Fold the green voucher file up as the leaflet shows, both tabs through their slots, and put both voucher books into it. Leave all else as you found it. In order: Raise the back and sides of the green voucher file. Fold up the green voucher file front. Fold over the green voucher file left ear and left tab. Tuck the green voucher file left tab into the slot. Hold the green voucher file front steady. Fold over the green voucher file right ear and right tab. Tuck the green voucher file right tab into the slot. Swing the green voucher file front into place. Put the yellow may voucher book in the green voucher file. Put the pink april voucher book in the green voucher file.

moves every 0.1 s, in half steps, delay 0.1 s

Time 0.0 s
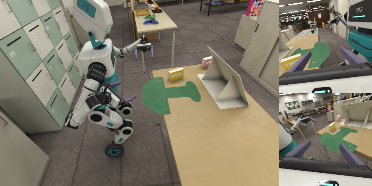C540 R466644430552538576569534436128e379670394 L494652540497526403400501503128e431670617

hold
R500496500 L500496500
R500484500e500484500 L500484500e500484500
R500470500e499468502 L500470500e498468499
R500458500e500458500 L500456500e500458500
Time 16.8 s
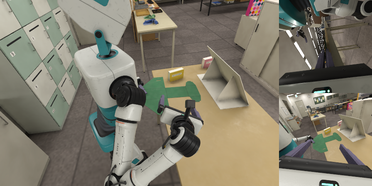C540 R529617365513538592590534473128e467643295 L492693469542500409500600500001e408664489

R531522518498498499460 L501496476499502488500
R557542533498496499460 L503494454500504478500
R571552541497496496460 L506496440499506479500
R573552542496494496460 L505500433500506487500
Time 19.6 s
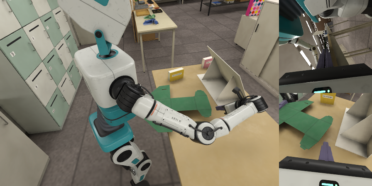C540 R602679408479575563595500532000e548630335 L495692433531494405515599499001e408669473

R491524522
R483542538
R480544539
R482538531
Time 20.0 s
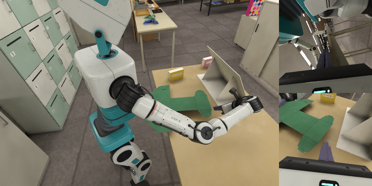C540 R600685413478574563595501532000e546634338 L495692433531494405515599499001e408669473

R482530527 L499492502499500506500
R483522520 L497482501502500514500
R487512512 L497470501503500524500
L498460499504500531500
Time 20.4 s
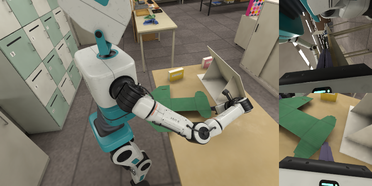C540 R596690418479575563595500532000e545636339 L494689434532497405507600500001e405668474

L503456499503500533500
L507460499502500535500
L512464499504500536500
L514464498504500536500
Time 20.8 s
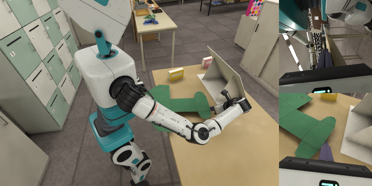C540 R596691418479575563595500532000e545637339 L495681433531508405481598502001e402666479

L517466497504500536500
L521468497502500535500
L524468497502500535500
L526466497502500535500
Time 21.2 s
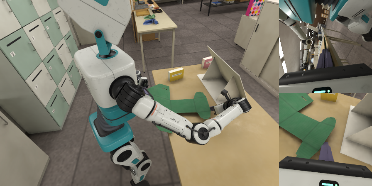C540 R596691418479575563595500532000e545637339 L499674433528519406455589505001e407665485

L529464497504502536500
L531464496504502536500
L532464494502500535500
L535464493502500535500
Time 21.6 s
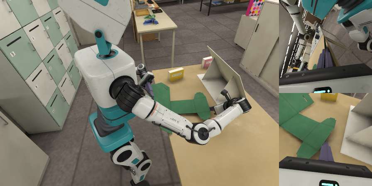C540 R596691418479575563595500532000e545637339 L505666432521530407432573508001e420663492

L539466493502500535500
L541468494502500535500
L543472495503500533500
L546476494503500533500
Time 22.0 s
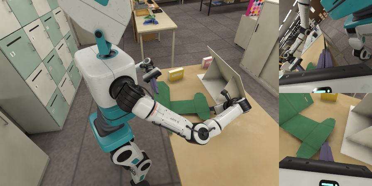C540 R596691418479575563595500532000e545637339 L514659431511537408415552510001e437659495

L548478493503500533500
L548482493503500533500
R492494503 L549486491503500533500
R483486503 L551490492503500533500
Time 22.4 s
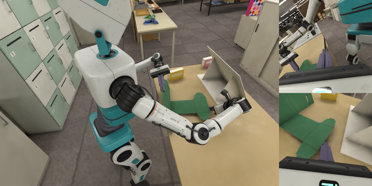C540 R596691418479575563595500532000e545637338 L524655430500541409404526511001e455651495

R480480503 L551494492503500533500
R479476505 L549498491503500529500
R472472506 L532500494502498514500
R462468505 L511500496499498502500
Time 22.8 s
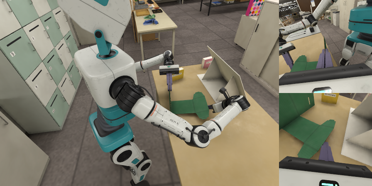C540 R592686419479575563595500531000e543637334 L534653429489542410401500512001e469643492

R452466507
R445470508e480510468
R437480509502500501500 L503500499
R433492509
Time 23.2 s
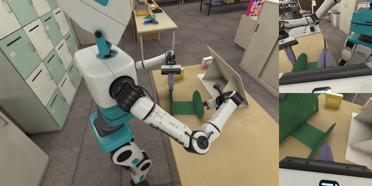C540 R581679420479575563595500531000e539638326 L534653429490542410401500511001e468643492

R435506509
R437520509
R443534507
R453540505
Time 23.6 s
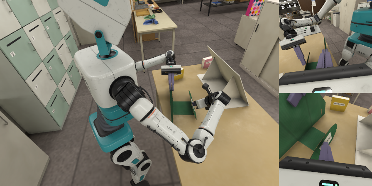C540 R567681422479574563595500531000e534641320 L535653429490542410401501511001e469643492

R467536503 L501500498501500498500
R479526503500500500540
R490514502500500500540
R497506501500500500540
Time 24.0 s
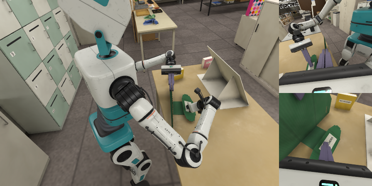C540 R561688422479574564595500531000e531643319 L534653429490542410401501512001e469643492

R500502500500500500540
R500500500500498500540
R500500500499498502540
R500500500499500502540
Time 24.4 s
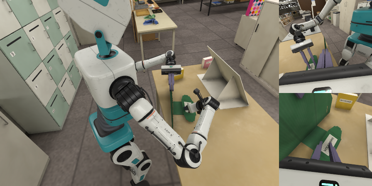C540 R561688422479574563595500532049e531643319 L535653429490542410401501511001e469643492

R500500500500500500540
R501500498501500498532
hold
R503500495500500500480
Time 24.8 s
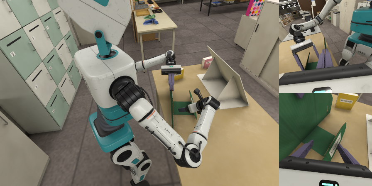C540 R561688422479574563595500532110e531643319 L535653429490542410401501511001e469643492

R517498475504500502500
R530498450505500503500
R530498437507500504500 L500502500
R520500434508500502500
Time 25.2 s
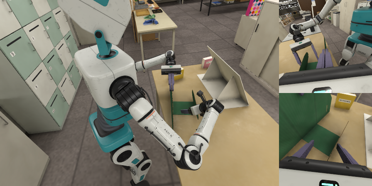C540 R565688415478572566595500532090e530640314 L535653429490542410401501511001e468643492

R503502432506500501500
R489506429505500503500
R483508431505500503500e464480452
R484508438505500503500e467482459
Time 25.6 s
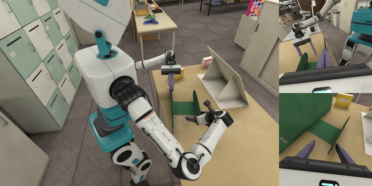C540 R565689400477568569595500532090e523635303 L535653429490542410401502511001e468643492

R489504461e480488474
R497502485
R499500497
hold
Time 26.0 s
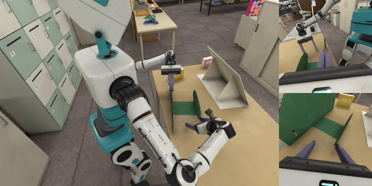C540 R563689393476567571595500532090e521634299 L535653429490542410401501511001e468643492

hold
R503502499
R502502496
R485502499
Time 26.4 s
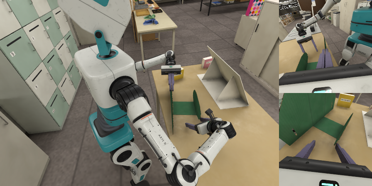C540 R564690392476567570595500532090e521634299 L535653429490542410401501511001e468643492

R466504505
R459508511
R461508516
R465504525
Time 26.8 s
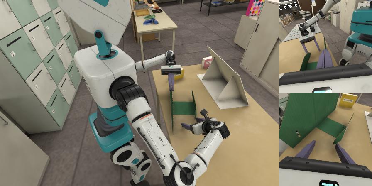C540 R556691394477567570595500531090e518633296 L535653429490542410401501511001e468643492

R472500533500500500500
R485492539
R498486539
R508486533
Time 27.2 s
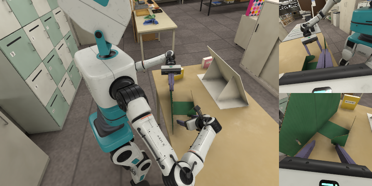C540 R552690402477567570595500531090e519635299 L535653429490542410401501511001e468643492

R509486522
R507482490
R508478462
R518484455502500501500
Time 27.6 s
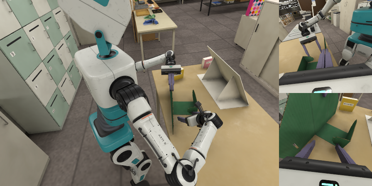C540 R554686401477567570595500531090e520632298 L535653429491542410401501511001e468643492

R532492467502500505500
R544498493502500510500
R549500518502500514500
R550500530501500516500
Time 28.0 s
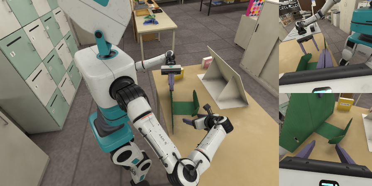C540 R563685399472564571595506531090e524635303 L535653429490542410401501511001e468643492

R545500530501500516500
R527500518
R510500507
R502500501500500500500
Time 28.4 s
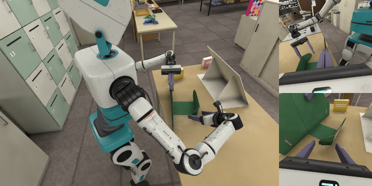C540 R569684403467562572594513532090e530638311 L535653429490542410401501511001e468643492

hold
hold
hold
R500502509499490493500 L500502500
R499502520500482487461 L500504500
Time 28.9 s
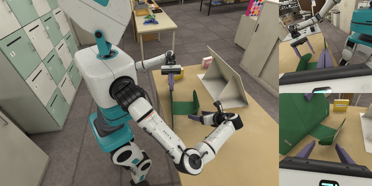C540 R569684403467562571594513533090e531639313 L535653429490542410401501511001e468643492

R501500516501486489500
R500500504500496496500
R500500500
hold
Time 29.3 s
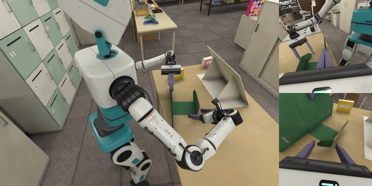C540 R569685406465564569591507540077e532639315 L535653429490542410401502511001e468643492

hold
hold
hold
R500500500500500500490
R503500495500500500490
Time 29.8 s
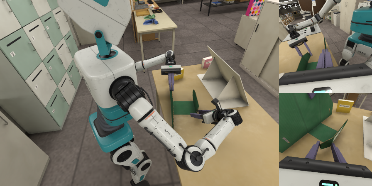C540 R569685406465564569592507540051e532639315 L535653429491542410401501511001e468643492

R505502489500500500490
R507502486
R507502486
R510502489500502500490
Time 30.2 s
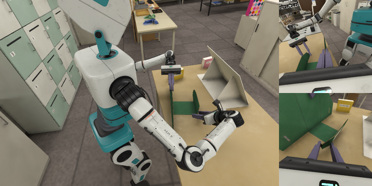C540 R570685403465564569592507540041e532638314 L535653429491542410401501511001e468643492

R512502490499506502475
R513502491
R513502493498504499500
R509502496
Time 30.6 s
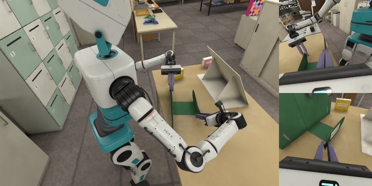C540 R573685401468564570593507536016e532638313 L534653429490542410401501512001e468643492

R504500497500502500500
R502500501500500500492
R502500501500500500493
hold
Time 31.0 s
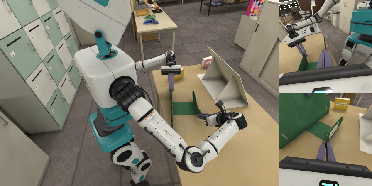C540 R573685401468564570593507536007e532638313 L534653428490542410401501512001e469643492

R504502500500504500500
R509502500500508500495
R509500500499508502500
R504498500500502500491
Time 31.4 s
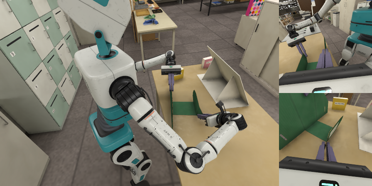C540 R575685401471564571595508531009e531638312 L534653428490542410401501512001e469643492

R502500501500500500500
R498502499499500502540
R498502499499500502540
R498500499498498499540
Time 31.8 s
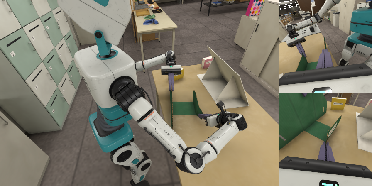C540 R575685401472564572595507531002e531638312 L534653429489542410401501512001e469643492

R497500501498498499540
R500500500500500500540
R502500501499500502533
hold
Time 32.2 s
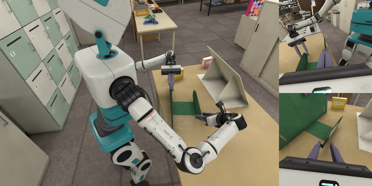C540 R575685401471564571595508531044e531637312 L534653428490542410401501512001e469643492

R500500500500500500500
R500500500
hold
hold
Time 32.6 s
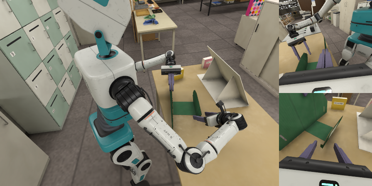C540 R575685401471564571595507531075e531637312 L534653429490542410401501511001e468643492

hold
L502504501502500501500
R495488497500500496515
R482464491498500486500
R470446476498504486500
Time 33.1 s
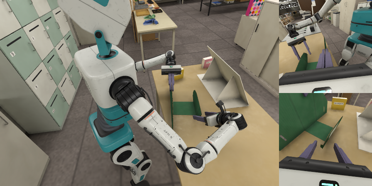C540 R574683401473565571595505531079e530635308 L535653429490542410401501511001e469643492

R459440457499510493500e458444423
R456444449500512500500
R458448454502510501500e450448439
R459452461502510501500e441482457
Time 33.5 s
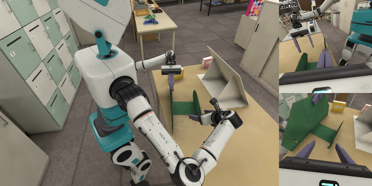C540 R565670391482567572597500524090e520622292 L535653428490542410401501511001e469643492

R442462468501512503500e421520469
R424472477501514503500e404542478
R415482486500516500500
R416490493499518502500
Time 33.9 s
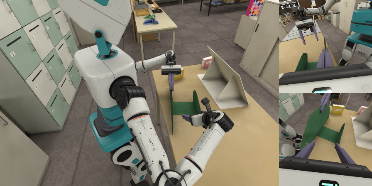C540 R552662386489567574599500515090e500628286 L535653429490542410401501511001e469643492

R430504505499518502500
R452520516499516502500
R486536522501512503500
R521546520502510501500
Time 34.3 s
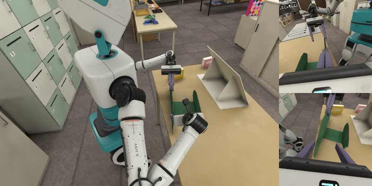C540 R538664387499567574600500502090e486633286 L534653429490542410401501512001e469643492

R549546505500516500500
R564540492500524500500
R571536493500530500500
R571536502500534500500
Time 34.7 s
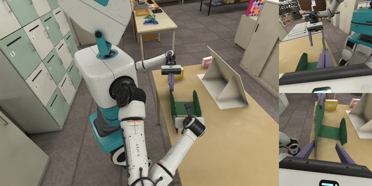C540 R549674388509567574599500487090e488636288 L535653429490542410401501511001e469643492

R566536516498536499500
R559534525498536499500
R547528531501530498500
R535518533501522498500
